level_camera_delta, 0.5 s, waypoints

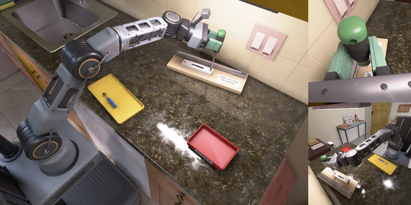R 218 501 643, 94 30 -18, -19 1 -98, 30. Base. Camera 686, -2 80 59, 100 3 0

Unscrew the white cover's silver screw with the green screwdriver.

R500504498498419500471 B500500500
